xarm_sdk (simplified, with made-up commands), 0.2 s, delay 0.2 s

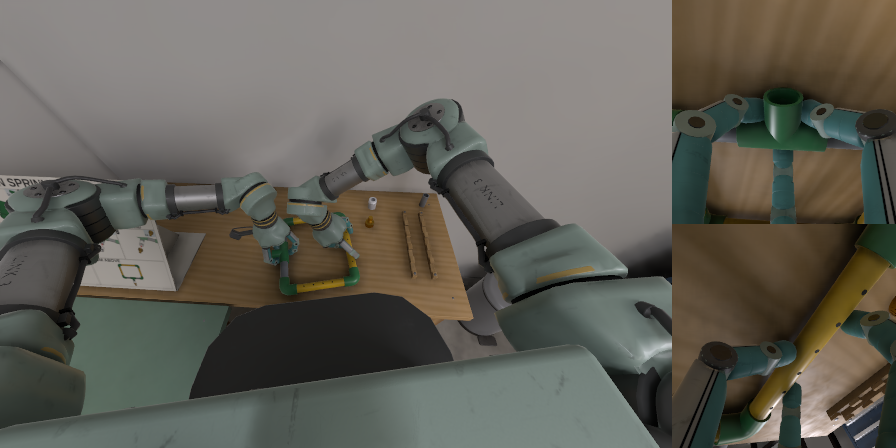R 456 -71 13, 4 -38 -92, 2 -92 38, 56, tips 0 2 138, 42 32 147, -42 33 147. L 451 114 16, -5 -5 -100, 83 55 -7, 29, tips 0 20 145, 19 -11 146, -22 -14 146. Base. Head -7 53. Camera 99 -8 601, 60 -7 -80, -12 -99 0
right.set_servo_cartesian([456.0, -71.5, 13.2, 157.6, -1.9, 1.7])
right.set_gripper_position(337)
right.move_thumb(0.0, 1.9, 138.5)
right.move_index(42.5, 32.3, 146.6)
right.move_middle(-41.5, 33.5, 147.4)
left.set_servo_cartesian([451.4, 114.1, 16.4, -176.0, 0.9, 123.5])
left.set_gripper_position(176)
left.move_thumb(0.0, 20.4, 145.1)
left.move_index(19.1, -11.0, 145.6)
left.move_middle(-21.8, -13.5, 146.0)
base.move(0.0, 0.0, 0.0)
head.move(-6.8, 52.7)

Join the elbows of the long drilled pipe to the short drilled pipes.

right.set_servo_cartesian([456.2, -68.8, 13.0, 157.8, -2.1, 1.9])
right.set_gripper_position(493)
right.move_thumb(0.0, -23.4, 143.8)
right.move_index(56.9, 37.1, 146.5)
right.move_middle(-56.1, 38.3, 146.3)
left.set_servo_cartesian([451.1, 112.2, 13.2, -176.0, 0.9, 123.6])
left.set_gripper_position(87)
left.move_thumb(0.0, -9.6, 126.1)
left.move_index(-22.9, 7.1, 112.6)
left.move_middle(20.0, 12.5, 110.4)
head.move(-6.9, 52.7)
